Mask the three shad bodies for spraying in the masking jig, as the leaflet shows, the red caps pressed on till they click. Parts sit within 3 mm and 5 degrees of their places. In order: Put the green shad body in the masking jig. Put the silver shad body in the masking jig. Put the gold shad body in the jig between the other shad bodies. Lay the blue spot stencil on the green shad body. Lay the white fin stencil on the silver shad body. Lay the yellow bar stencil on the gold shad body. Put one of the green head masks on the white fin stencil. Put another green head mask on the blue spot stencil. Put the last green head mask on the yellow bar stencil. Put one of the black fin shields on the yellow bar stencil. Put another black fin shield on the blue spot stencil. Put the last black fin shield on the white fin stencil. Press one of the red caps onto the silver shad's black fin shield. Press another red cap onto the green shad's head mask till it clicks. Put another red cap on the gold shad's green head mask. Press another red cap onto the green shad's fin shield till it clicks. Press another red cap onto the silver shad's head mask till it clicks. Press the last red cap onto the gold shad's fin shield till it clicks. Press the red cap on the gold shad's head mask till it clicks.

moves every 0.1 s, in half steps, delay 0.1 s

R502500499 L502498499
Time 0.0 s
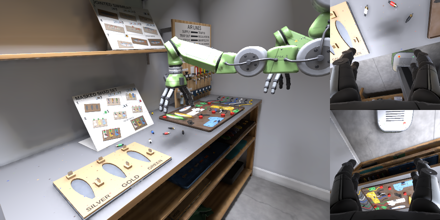C516 R639550493500600500416500446126t518426647i518574647m482574647r482426647e691515442 L507556458500600500584500554126t518574647i518426647m482426647r482574647e570508415

E490498
E467493
E440487
E426485
E435486
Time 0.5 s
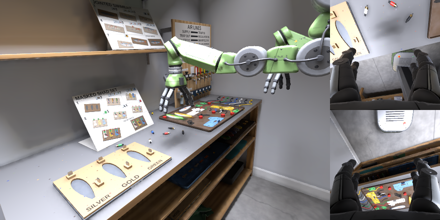C516 R639550493500600500416500446126t518426647i518574647m482574647r482426647e691515443 L507556458500600500584500554126t518574647i518426647m482426647r482574647e569508415

hold
hold
R503498499
hold
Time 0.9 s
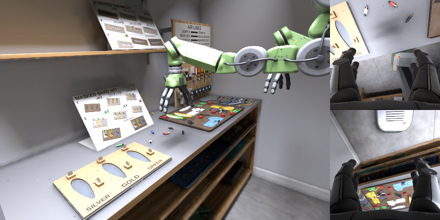C516 R639550493500600500416500446126t518426647i518574647m482574647r482426647e691515443 L507556458500600500584500554126t518574647i518426647m482426647r482574647e569508415

hold
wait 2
R503502499 L503502499
R503512499e500514500 L503512499e500514500
R501528498e500528500 L503526499e500528500
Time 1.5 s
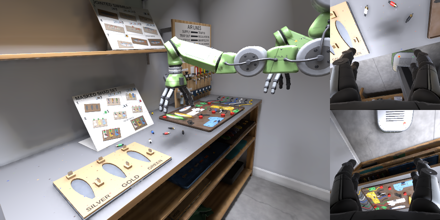C516 R639550493500600500416500446126t518426647i518574647m482574647r482426647e691515443 L507556458500600500584500554126t518574647i518426647m482426647r482574647e569508415

R501542498e500542500 L503540499e500540500
R501552498e500552500 L501550498e500548500
R503552499e500554500 L501550498e500550500
R503550499e500552500 L503550499e500550500
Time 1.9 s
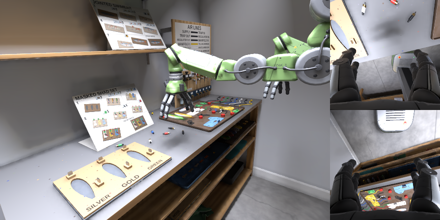C516 R639558493500600500416500446126t518426647i518574647m482574647r482426647e691523443 L507564458500600500584500554126t518574647i518426647m482426647r482574647e570515415

R504548498e500548500 L503546499e500548500
R504546498e500546500 L504546498e500548500
R501544498e499546502 L501542498e500546500
R501544498e499546502 L501542498e499546502
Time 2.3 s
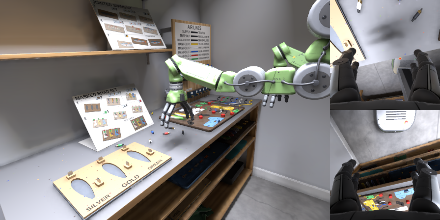C516 R639568493500600500416500446126t518426647i518574647m482574647r482426647e691533442 L507574458500600500584500554126t518574647i518426647m482426647r482574647e570526415

R501540498e499542502 L501538498e499544502
R503528499e499532502 L503528499e497538501
R503514499e497518501 L503514499e497520501
Re499506502
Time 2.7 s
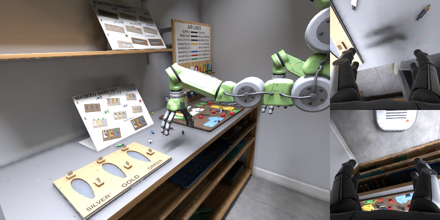C516 R639576493500600500416500446126t518426647i518574647m482574647r482426647e691542443 L507583458500600500584500554126t518574647i518426647m482426647r482574647e569535415

hold
hold
hold
R488502526t500502500i500499500m500499500r500501500 L529500514500516500500t500498500i500502500m500502500r500498500
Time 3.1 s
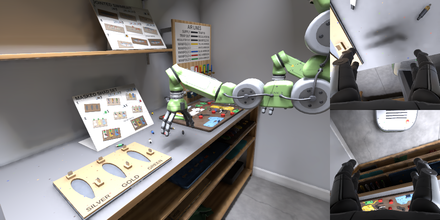C516 R639577493500600500416500446126t518426647i518574647m482574647r482426647e691542443 L507583458500600500584500554126t518574647i518426647m482426647r482574647e569535415

R472504554500502500500t500507500i500493500m500493500r500507500 L557500530500532500500t500493500i500507500m500507500r500493500
R460506576t500512500i500488500m500488500r500512500 L580502545500546500500t500488500i500512500m500512500r500488500
R459506585t500511500i500489500m500489500r500511500 L589502551500552500500t500489500i500511500m500511500r500489500
R460506591502502501500t500509499i500490499m500490499r500510499 L595502552500554500500t500491500i500511500m500511500r500489500
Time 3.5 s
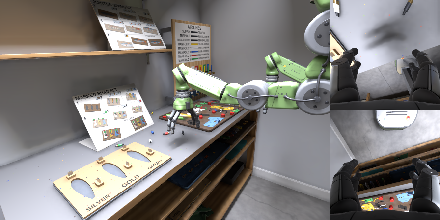C516 R634578502501600499416500446118t518433647i518567647m482567647r482433647e684542450 L516583463500600500593500537118t518567647i518433647m482433647r482567647e575537415

R470506590503504502500t500506500i500489500m500489500r500511500e452496567 L597502553500556500500t500494500i500511500m500511500r500489500
R500512584503506502500t500505500i500489500m500489500r500511500 L595502552499556497500t500495500i500511500m500511500r500489500
R525518578503506502500t500505500i500488500m500488500r500512500e493498541 L595502552499556497500t500495500i500511500m500511500r500489500e533514515
R518520586503506502500t500506500i500489500m500489500r500511500e487496549 L598500551501556498500t500494500i500511500m500511500r500489500
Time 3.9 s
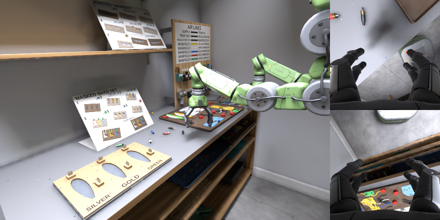C516 R629580520501600499414500448094t518443647i518554647m482554647r482446647e674542464 L535584474499600500600501498095t518557647i518446647m482446647r482553647e585539417

R498516594502506501500t500507500i500489500m500489500r500511500e473494568 L598502551501556498500t500493500i500511500m500511500r500489500e518508509
R483512599502506501500t500508500i500495500m500495500r500505500 L595502552499554497500t500492500i500505500m500505500r500495500
R479512598t500509500i500496500m500496500r500504500 L592502553498554499500t500491500i500505500m500505500r500495500
R482510583503504502500t500509500i500498500m500498500r500502500 L592502553500556500500t500491500
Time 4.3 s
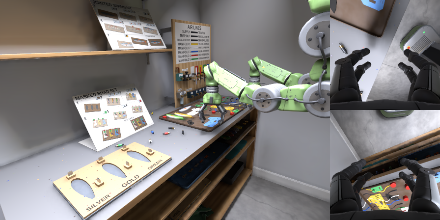C516 R629584539501600499412500452074t518451647i518542647m482542647r482458647e669540477 L555585485500600500591500460075t518549647i518458647m482458647r482542647e592541419

R486506565t500503500i500489499m500489499r500511499 L593502551501556498500t500500499i500507499m500507499r500493499
R493502536i500499500m500499500r500501500 L594500549501554498500t500491499i500519497m500519497r500481497
R498498511t500503500i500496500m500496500r500504500 L591500547501552498500t500499500i500501500m500501500r500499500
Rt500503500i500504500m500504500r500496500 L580500542501546498500t500497501i500495501m500495501r500505501
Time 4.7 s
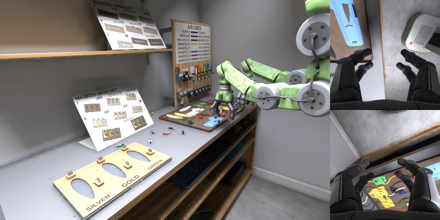C516 R626586553500600499411500454062t518458647i518535646m482535646r482465646e664537488 L574585496499600500568500427061t518543646i518465646m482465646r482535646e597541425

L564500534501536498500t500501500
L536500518501522498500
hold
hold
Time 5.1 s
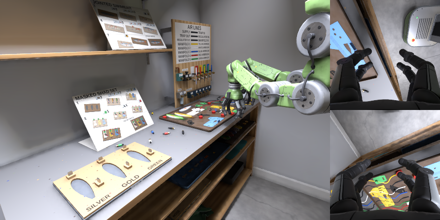C516 R626586553500600500411500454062t518460647i518539646m482539646r482461646e665538488 L588585504500600500547500412062t518540647i518461647m482461647r482539647e601541430

hold
hold
L501498498
L501498498
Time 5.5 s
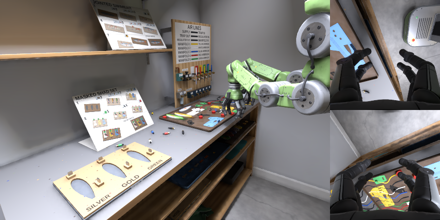C516 R626586553500600500411500454063t518460647i518539646m482539646r482461646e665538488 L588585504500600500546500411063t518540646i518461647m482461647r482539647e601541429

R501498496 L502498497
hold
Le499512509
L499498497
hold
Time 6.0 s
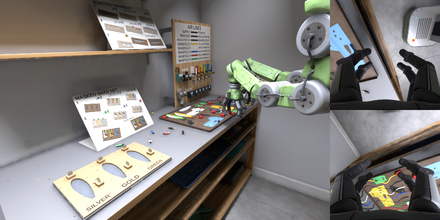C516 R626586553500600500411500454063t518460647i518539646m482539646r482461646e665538488 L588585503500600500546500411063t518540646i518461647m482461647r482539647e601541429

B502501502
B508504507
B517508516
B527513524
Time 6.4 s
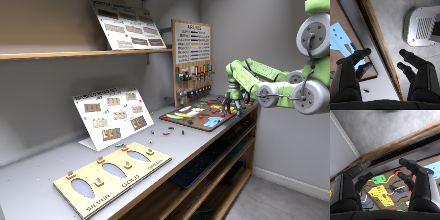C516 R624586553499600500412500453063t518460647i518539646m482539646r482461646e663538488 L587585503500600500547500412063t518540646i518461647m482461647r482539647e600542430

B535517532
B542521538
B547524543
B551526546
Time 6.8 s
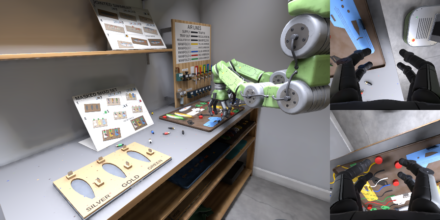C516 R598586557500600500416500446063t518460647i518539646m482539646r482461646e642538496 L564585504500600500555500416063t518540646i518461647m482461647r482539647e584542432

B553527548
B552527549
B550527547
B547525544
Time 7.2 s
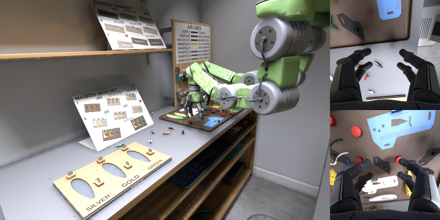C516 R555586559500600500424500435063t518460647i518539646m482539646r482461646e608538504 L529585502500600500565500424063t518540646i518461647m482461647r482539647e559542433

R504496496 B543522539
B537518533
B529514526
B520509519
